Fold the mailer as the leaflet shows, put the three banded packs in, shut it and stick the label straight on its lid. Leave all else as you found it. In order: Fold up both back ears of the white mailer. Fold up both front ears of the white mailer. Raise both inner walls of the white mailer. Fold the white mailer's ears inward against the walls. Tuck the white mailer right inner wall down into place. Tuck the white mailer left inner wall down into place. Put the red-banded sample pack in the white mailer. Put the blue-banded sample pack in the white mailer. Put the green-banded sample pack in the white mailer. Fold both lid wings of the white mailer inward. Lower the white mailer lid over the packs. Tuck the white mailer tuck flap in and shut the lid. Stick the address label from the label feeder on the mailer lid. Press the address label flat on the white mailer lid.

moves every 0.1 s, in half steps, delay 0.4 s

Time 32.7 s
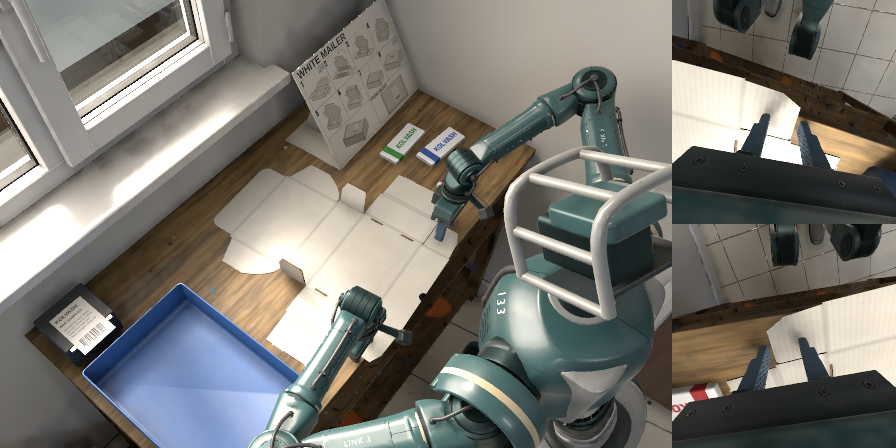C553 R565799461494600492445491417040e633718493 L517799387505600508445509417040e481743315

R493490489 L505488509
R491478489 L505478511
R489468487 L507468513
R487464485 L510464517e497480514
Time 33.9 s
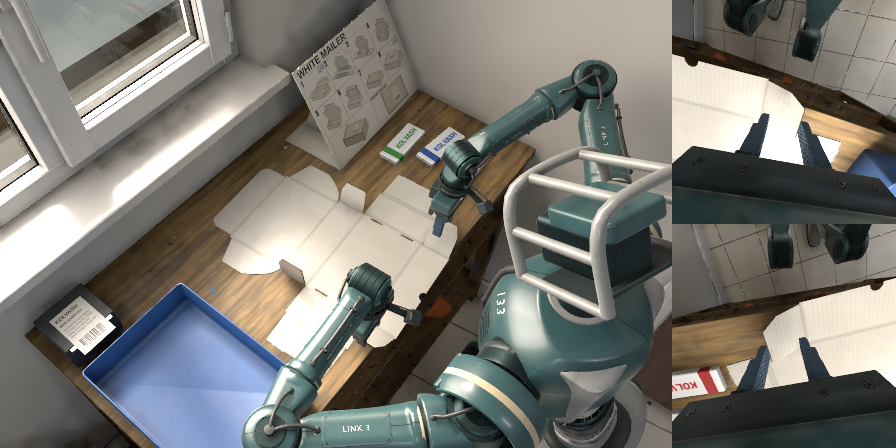C553 R562787456496600494445492417042e630712492 L520787392504600507445508417041e479737324

R463512446476500516500 L535512556524502484500
R465524450474500518500 L533524554524500482500
R470540459474498518500 L526540545526500482500
R477554470474498516500 L519552534526500484500
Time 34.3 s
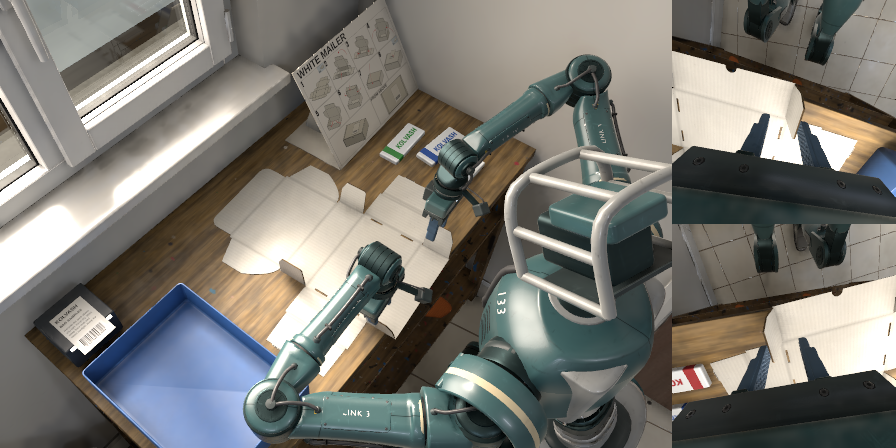C553 R556781447492599489446486417041e624708490 L526781401508599512446514417040e479735333

R482548476474500518500 L514548525526500484500
R491546487478500516500 L509546515521500486500
R496532496487500509500e515526508 L503532506513500491500
R500508502e506502501 L500506498
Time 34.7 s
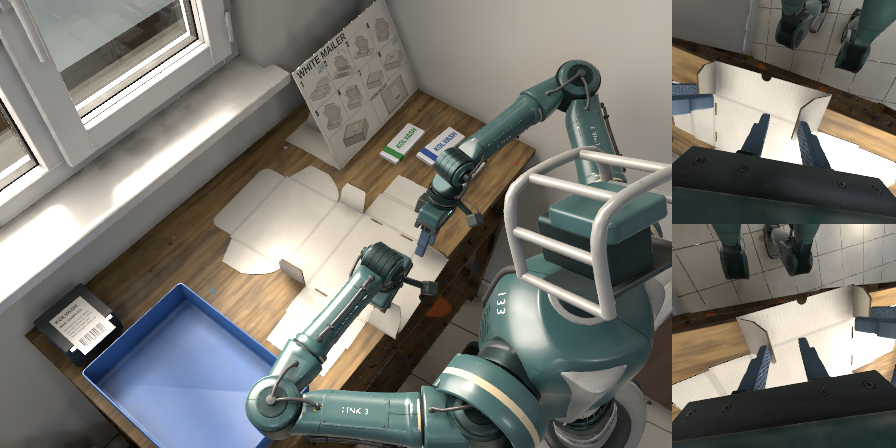C553 R550784437482594472448467421040e622714492 L533784411519594528448534421040e480742335

R507468513509500495500 L491468485493500505500
R517440528517500490500 L481440472483500512500
R524428543521500488500 L468430461479500514500
R528434557519500486500 L457434451479500514500
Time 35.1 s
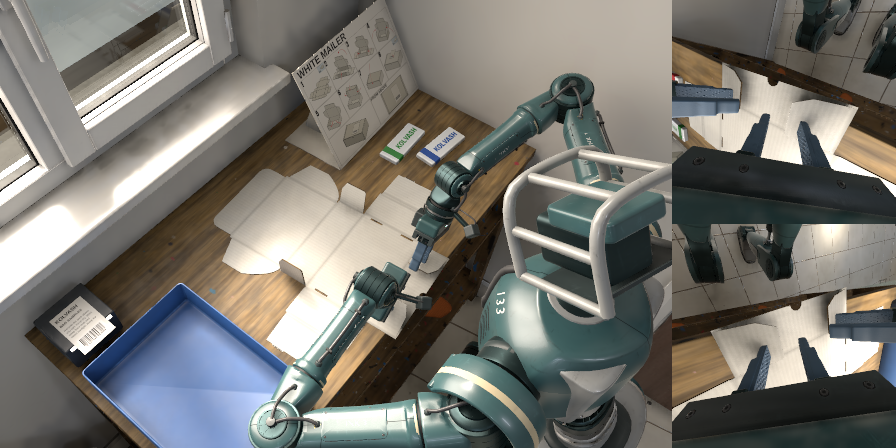C553 R547793433473587459452451427040e624723494 L535793415527587541453549427040e481750328

R531446575519500486500e535470491 L443444444479500514500e497446466
R530460585519500486512e533478493 L434458441479500512512
R518478582517500488500e520486496 L430476453483500510500
R505494573513500489520 L433494467485500509523
